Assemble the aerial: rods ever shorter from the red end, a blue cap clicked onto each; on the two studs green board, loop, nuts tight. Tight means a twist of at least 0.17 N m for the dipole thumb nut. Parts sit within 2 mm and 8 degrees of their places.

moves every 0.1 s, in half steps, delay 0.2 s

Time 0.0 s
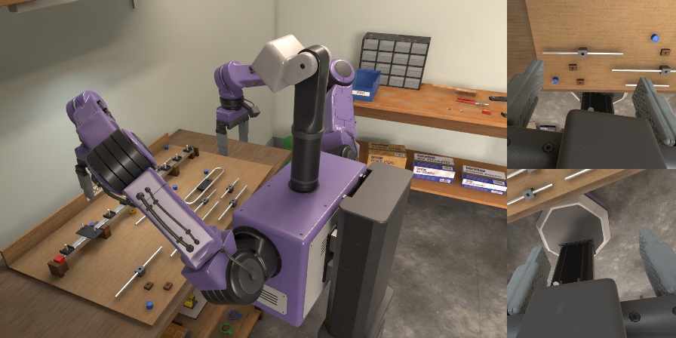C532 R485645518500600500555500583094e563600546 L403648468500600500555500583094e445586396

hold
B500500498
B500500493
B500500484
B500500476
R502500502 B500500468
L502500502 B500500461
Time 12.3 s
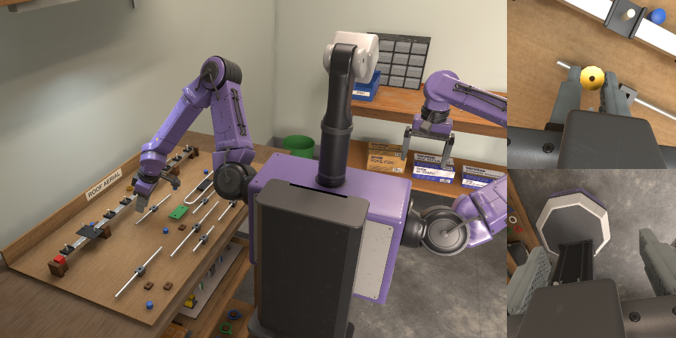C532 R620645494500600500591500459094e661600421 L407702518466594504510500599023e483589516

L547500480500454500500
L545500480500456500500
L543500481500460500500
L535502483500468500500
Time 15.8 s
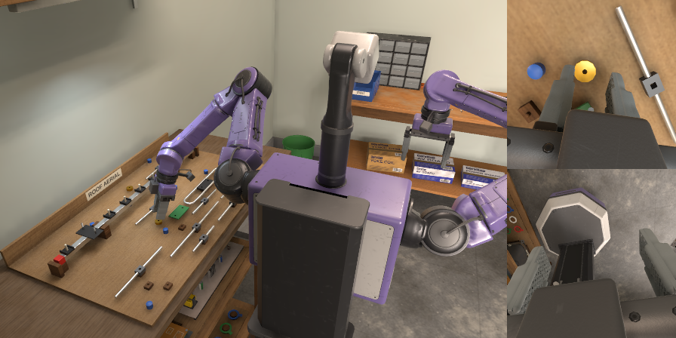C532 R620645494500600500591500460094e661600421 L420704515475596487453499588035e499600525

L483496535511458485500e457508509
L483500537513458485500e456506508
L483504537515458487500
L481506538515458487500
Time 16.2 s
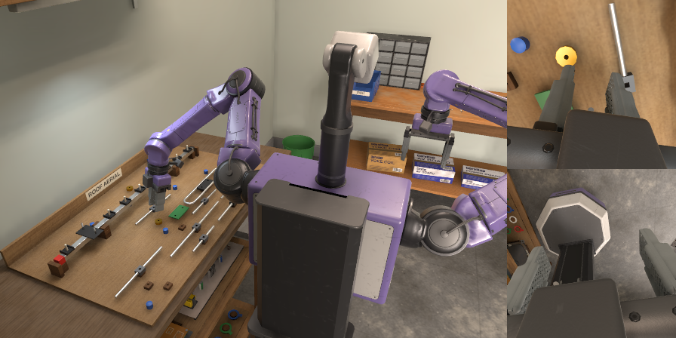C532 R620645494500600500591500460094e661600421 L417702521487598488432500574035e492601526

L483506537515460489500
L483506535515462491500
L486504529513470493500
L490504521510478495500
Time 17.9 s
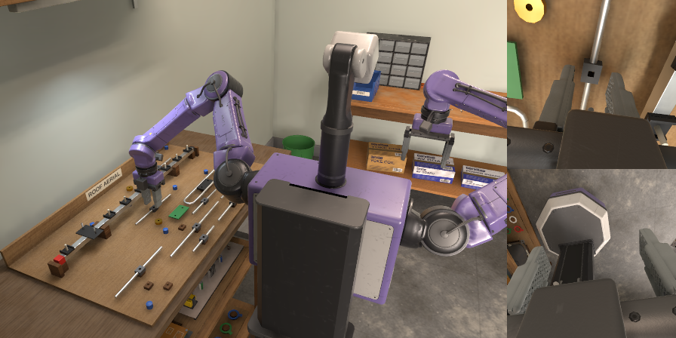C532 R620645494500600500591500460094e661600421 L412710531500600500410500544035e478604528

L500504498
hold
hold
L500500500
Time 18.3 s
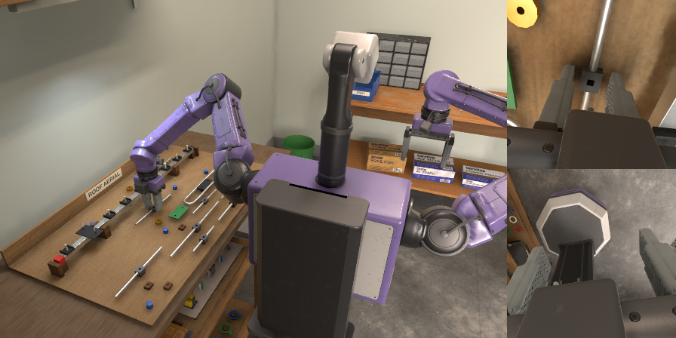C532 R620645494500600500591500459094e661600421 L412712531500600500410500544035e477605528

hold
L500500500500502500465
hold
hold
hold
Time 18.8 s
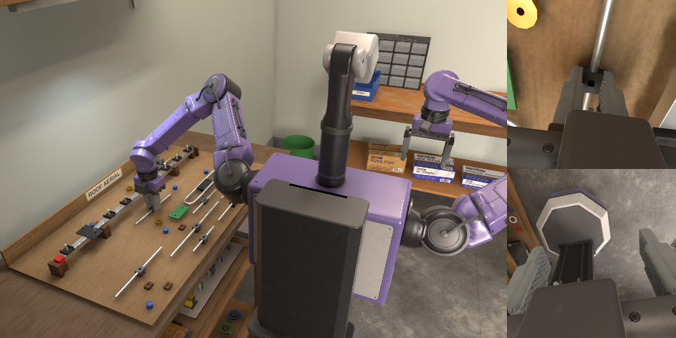C532 R620645494500600500591500460094e661600421 L412712531500600500410500544019e477605528

L500494500
L500484500
L500462500
L500432502500504500500
L498408504500512500500
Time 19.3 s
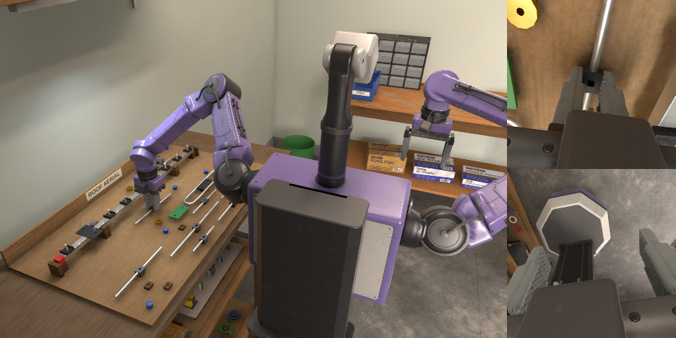C532 R620645494500600500591500460094e661600421 L412711531500600500410500544019e478604527

L495398508500524500500e530462478
L489410511500534500500
L485432511500542500500
L485454513500546500500
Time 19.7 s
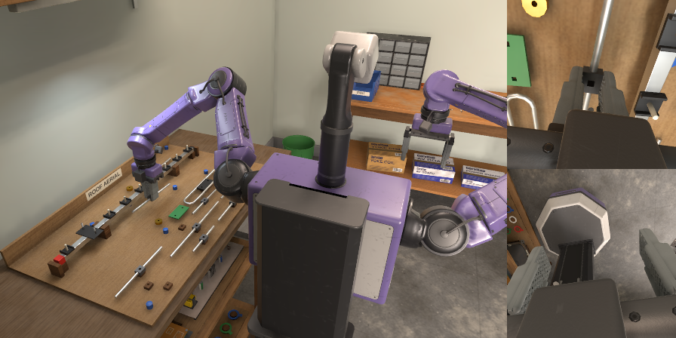C532 R620645494500600500591500459094e661600421 L411696532500600500414500552019e483597524

L485470513500548500500
L485482515500548500500
L485490515500546500500
L485496515500546500500e486502499
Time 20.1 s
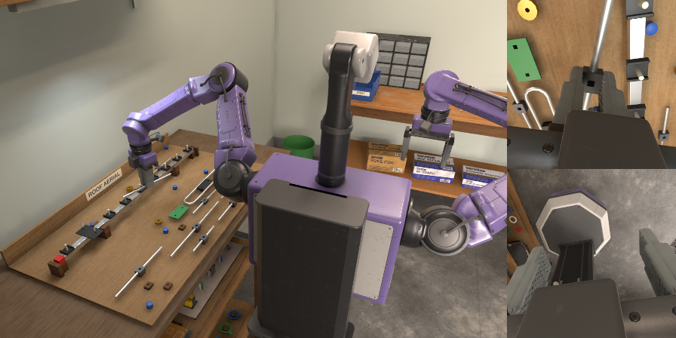C532 R620645494500600500591500460094e661600421 L409688534500600500431500572019e482594521

L485498515500546500500
L487500513500546500500
L487500513500546500500
L487500513500546500500
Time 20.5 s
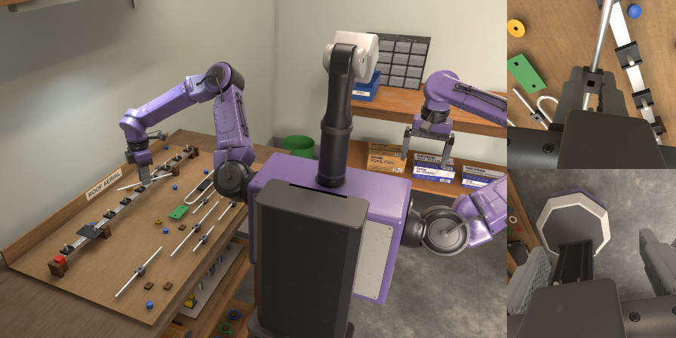C532 R620645494500600500591500460094e661600421 L406687537500600500453500588019e479594521

L485498515500548500500
L485500513500548500500
L485500513500546502500
L485500513500546502500e484504499
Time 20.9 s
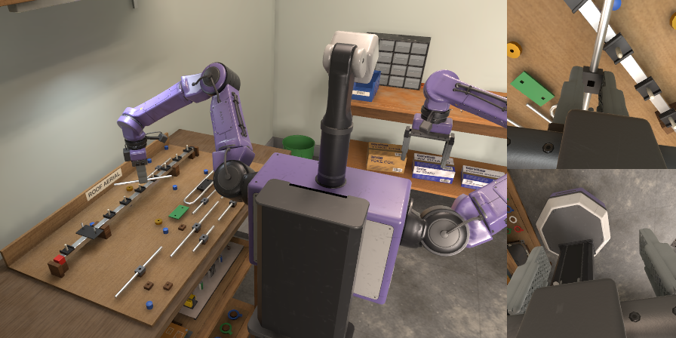C532 R620645494500600500591500460094e661600421 L404687539500600500479500598019e476594520

L485500515500546500500e484506499
L485500515500546500500e482506499
L485502515500546500500
L487502513500546500500
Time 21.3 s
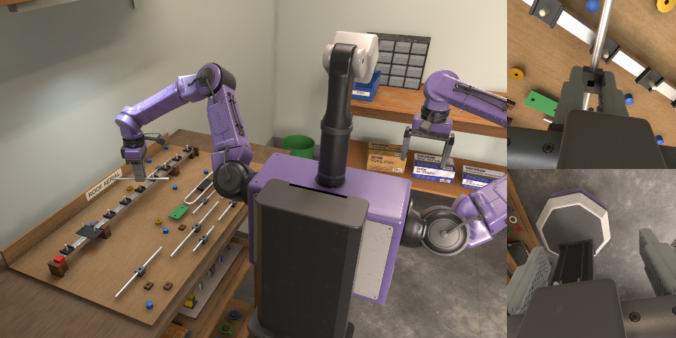C532 R620645494500600500591500460094e661600421 L401687542500600500506500600019e473595520

L487504511500542500500
L491504509500536500500
L493506507500524500500
L496506504500514500500
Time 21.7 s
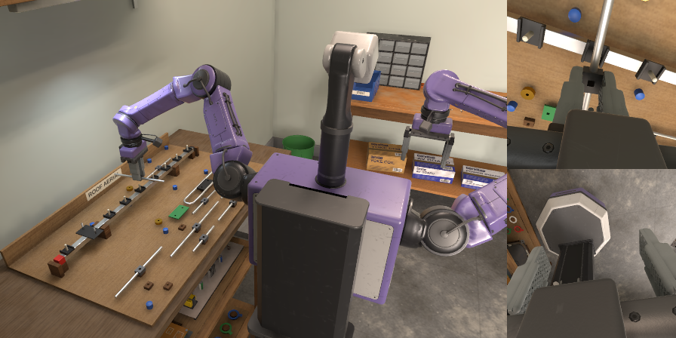C532 R620645494500600500591500460094e661600421 L399688544500600500532500595019e469595519

hold
hold
hold
L500508500
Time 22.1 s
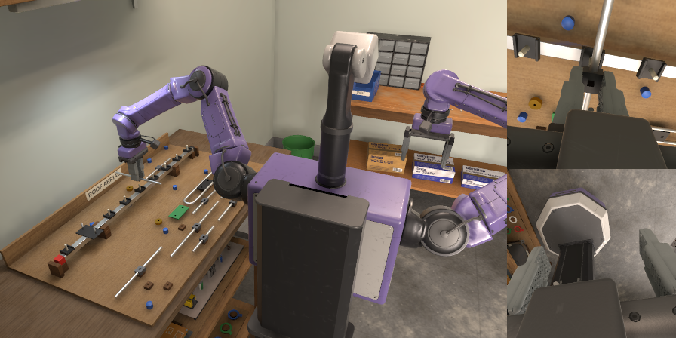C532 R620645494500600500591500459094e661600421 L398689545500600500540500592019e468596519

L500520500
L500532500
L500540500502500502500
L500540500
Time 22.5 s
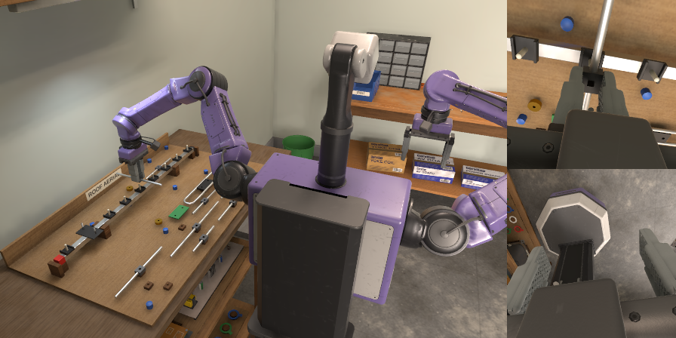C532 R620645494500600500591500460094e661600421 L398691545500600500540500592019e468597519

L500538500
L500528498500500500500
L500520498
L500510500
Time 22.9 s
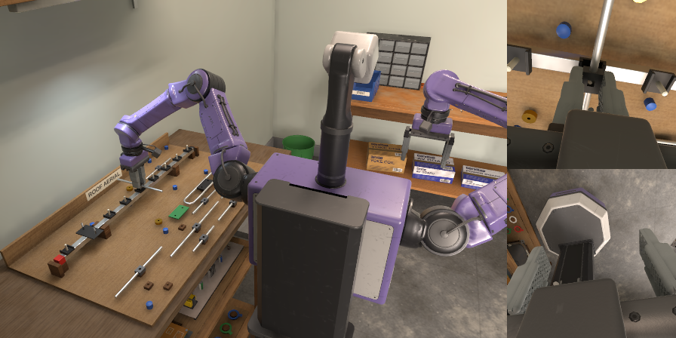C532 R620645494500600500591500460094e661600421 L398698545499600501540500592019e466599520

hold
hold
L500500500
hold
hold
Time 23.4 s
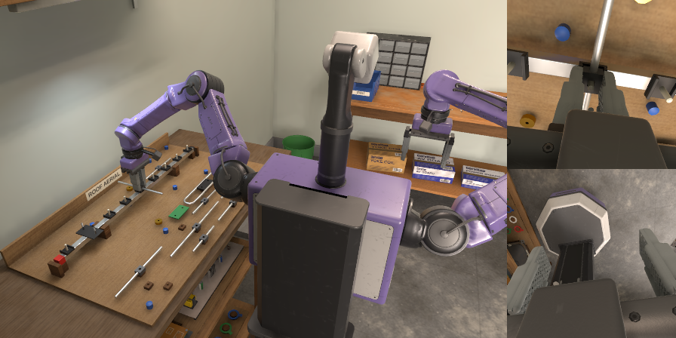C532 R620645494500600500591500459094e661600421 L398699545500600501540500592019e465599521

L500500500500500500511
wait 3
L500490502500502500500
L500476504500504500500e512494499
L501460516502514502500e516488499
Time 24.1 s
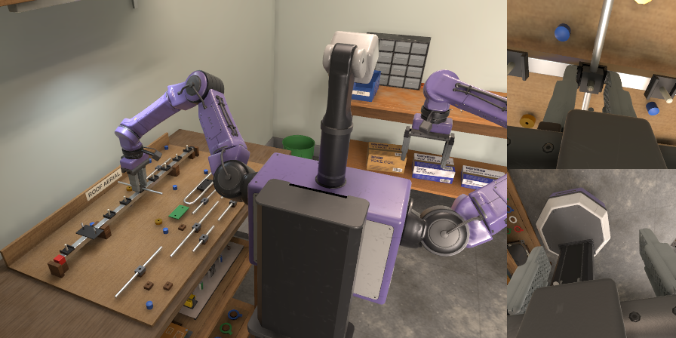C532 R620645494500600500591500459094e661600421 L398699545500600500540500591030e465599521

L501452534502526506500e520486496
L502454548505538508504e516486495
L503464558505546508500
L503476562505548508500
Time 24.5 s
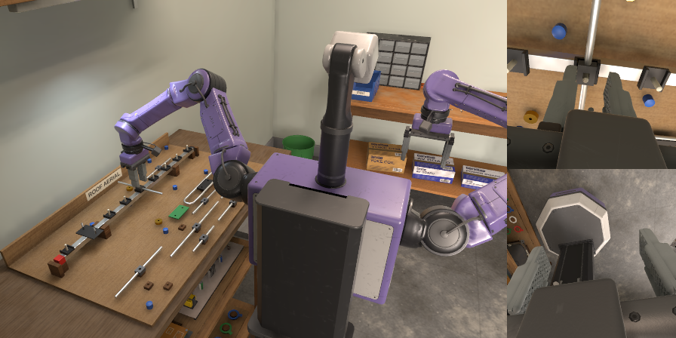C532 R620645494500600500591500459094e661600421 L398693548498600502549500587030e468597520

L503486564507548507500
L503492562507548507500
L505496562508548505500
L503496562508548505500
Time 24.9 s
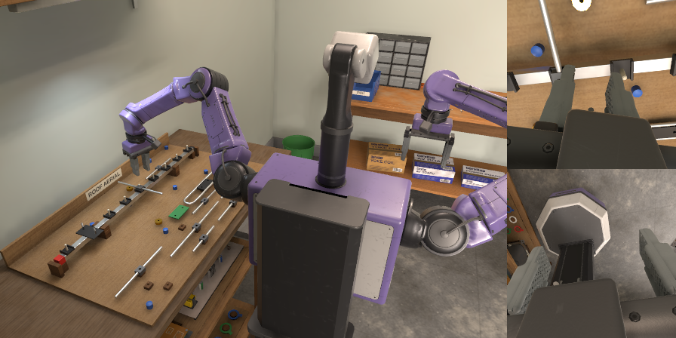C532 R620645494500600500591500459094e661600421 L399689558494600506571500571034e468597520

L503496564508548505500
L503498564508548505500
L505498562508548505500
L507498562510548503500
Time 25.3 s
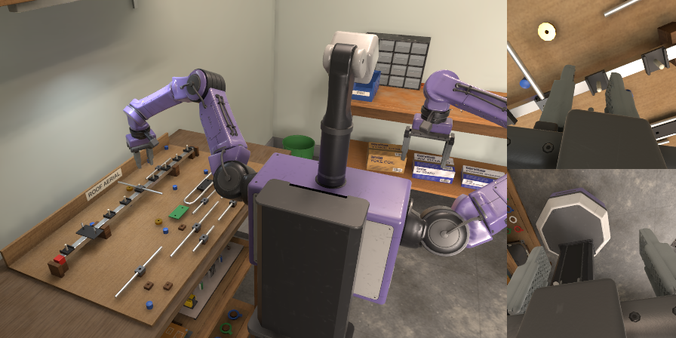C532 R620645494500600500591500460094e661600421 L399688569494599512588500548034e465598520

L505498562510548503500e476518504
L505498564510548503500e474522504
L505500564510548501500e472528506
L507504564510548501500
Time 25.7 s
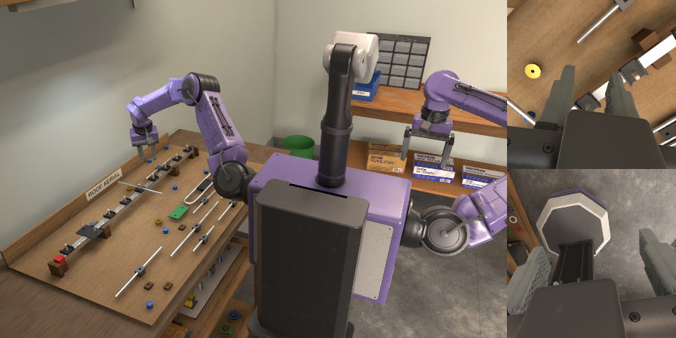C532 R620645494500600500591500459094e661600421 L400688580496598519598500521034e461601520

L507506562510548499500
L507514562510548499500
L507522562510550499500
L507538558510546499500
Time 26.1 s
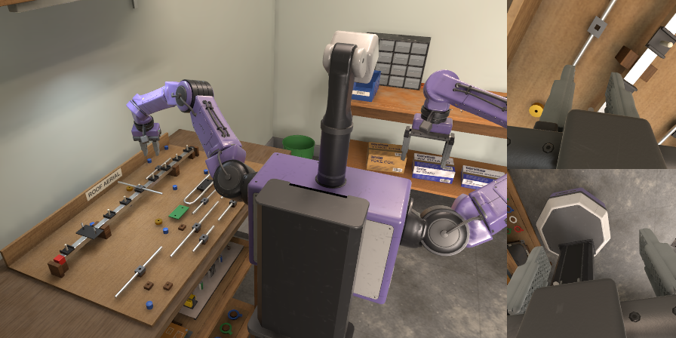C532 R620645494500600500591500459094e661600421 L402689590502597524600500493034e455608521

L508558554510542497500
L505564540508530497500
L502560524506518498500
L499540510504508500500
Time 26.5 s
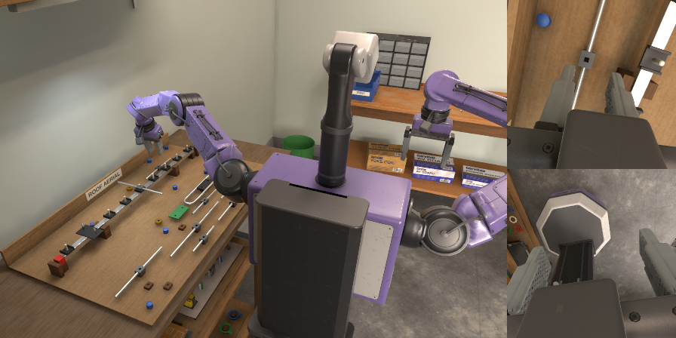C532 R620645494500600500591500459094e661600421 L403696600510596527594500467034e449621524

L500522502
hold
hold
hold
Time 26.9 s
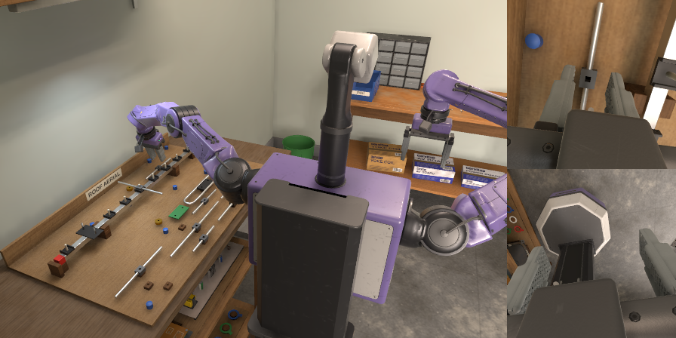C532 R620645494500600500591500460094e661600421 L403702602512595529592500461034e448626524

hold
L500510500
L498524500
L498538500
L498544500
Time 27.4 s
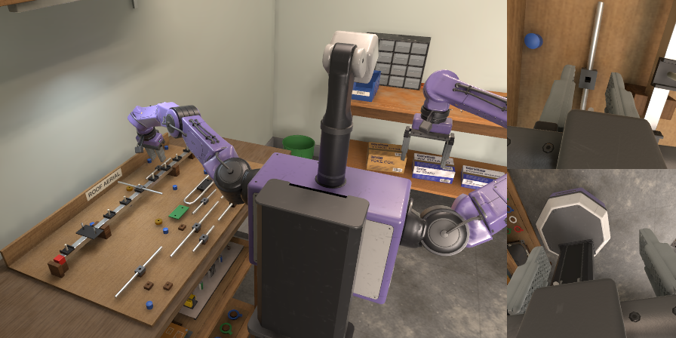C532 R620645494500600500591500460094e661600421 L403703602512595529592500461034e448627525

L500538500
L500528500
L500514500
hold
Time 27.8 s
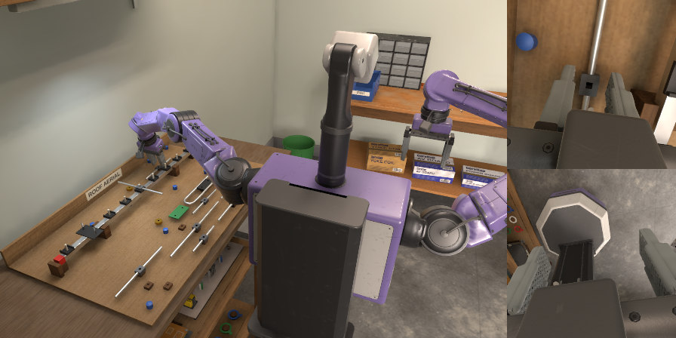C532 R620645494500600500591500460094e661600421 L403710602512595529592500461034e447631525

hold
hold
L500498500500500500466
hold
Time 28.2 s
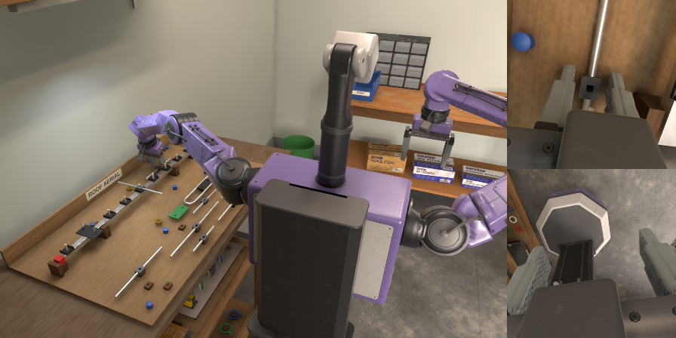C532 R620645494500600500591500459094e661600421 L403711602512595529592500461034e447632525

hold
hold
L500494500
L500484498
L502460498
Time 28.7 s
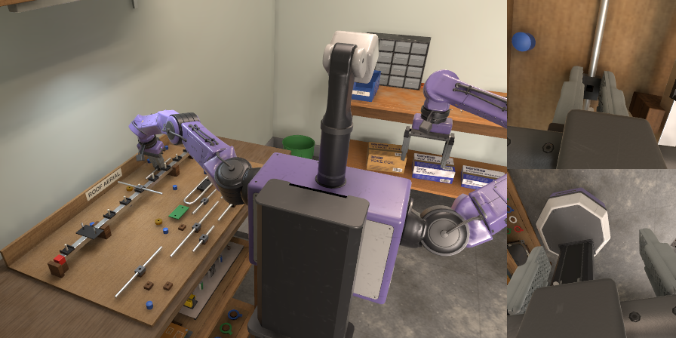C532 R620645494500600500591500459094e661600421 L403711602512595529592500461019e447632525

L502430496500496500500
L503408490500488500500
L502400478498476500500e527406486
L502408470498464500500
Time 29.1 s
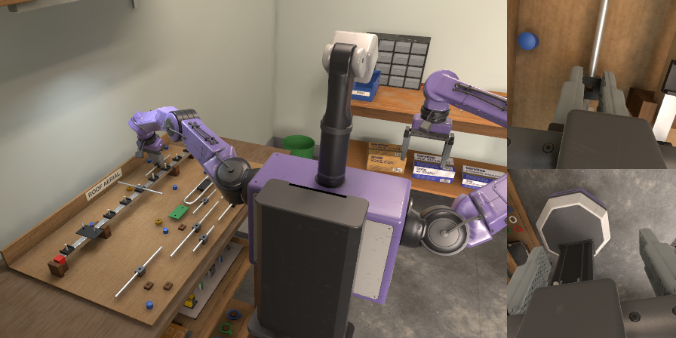C532 R620645494500600500591500459094e661600421 L403704602512595529593500462019e448624524

L501428464498456500500
L499452460500452500500
L501470460500452500500
L499482460500452500500
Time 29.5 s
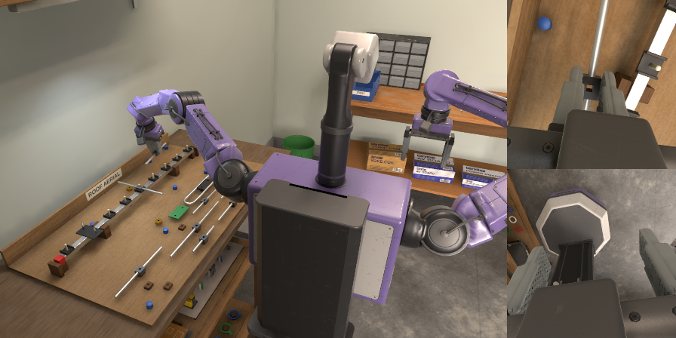C532 R620645494500600500591500459094e661600421 L403689597505595530598500482019e454608521

L501490460498452500500
L501496458498452500500
L501498458500454500500
L501500460500454500500
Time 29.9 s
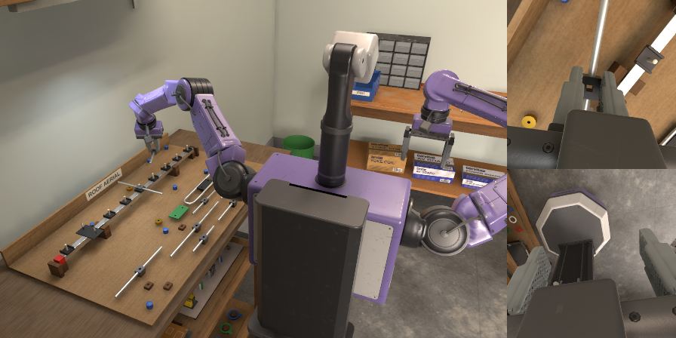C532 R620645494500600500591500460094e661600421 L403686590497595531599500510019e461600519

L503500460500454500500e546482504
L503500460500452500500e549486508
L503500460500452500500
L501500458500452500500
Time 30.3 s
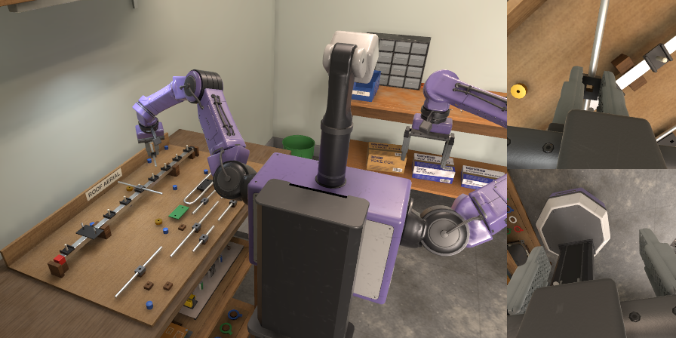C532 R620645494500600500591500460094e661600421 L403686583488595529593500537019e468596520

L503500458500454498500
L501500458498454500500
L503500458498454500500
L503500458498452500500
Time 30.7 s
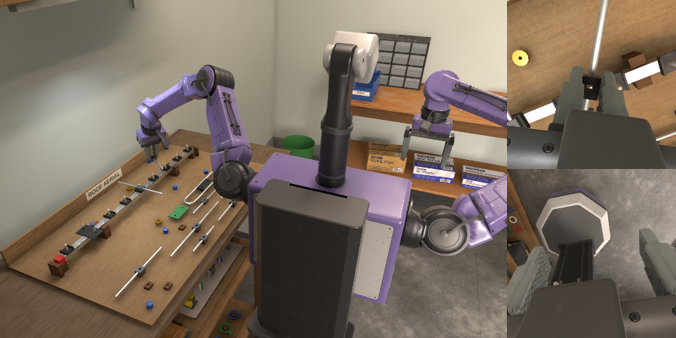C532 R620645494500600500591500459094e661600421 L403686576481595525579500561019e475595520

L503502458500452500500
L503504460500454500500
L503504462500458500500
L503506468500464500500
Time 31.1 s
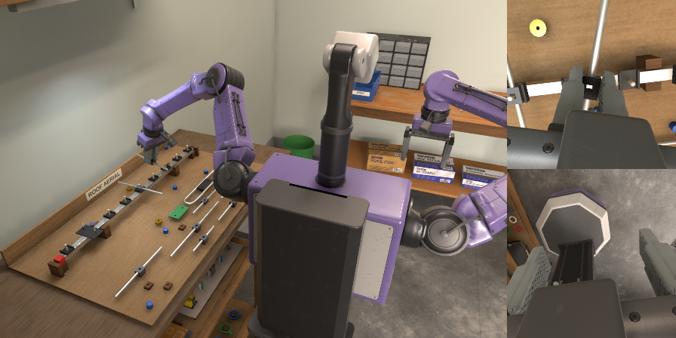C532 R620645494500600500591500459094e661600421 L404686569475595518559500581019e482595522

L502506476500474500500
L501506486500484500500
Le507508507
hold
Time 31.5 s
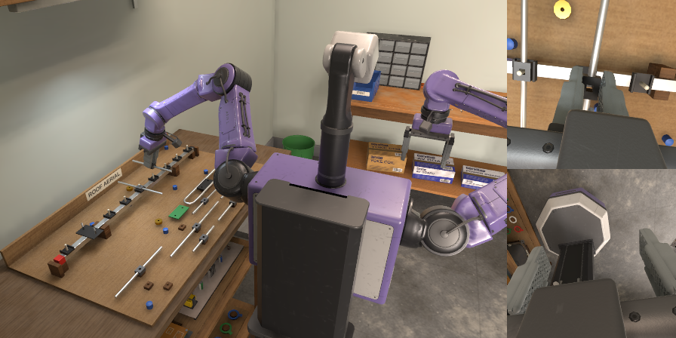C532 R620645494500600500591500460094e661600421 L404687564472595513542500591019e486596523

hold
hold
hold
L500510500
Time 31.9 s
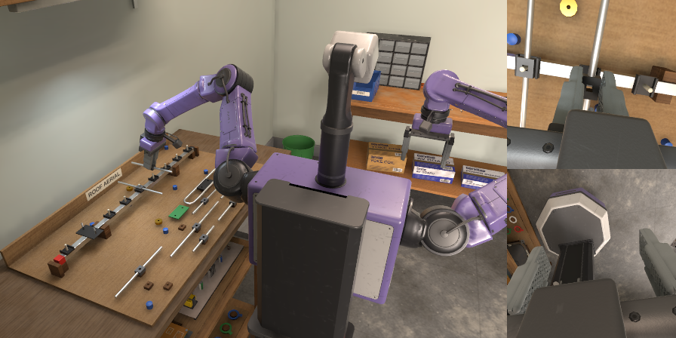C532 R620645494500600500591500460094e661600421 L404688564472595513540500592019e486597524

L500520500498500502500
L500532500
L500538500
L502540500
L502538500
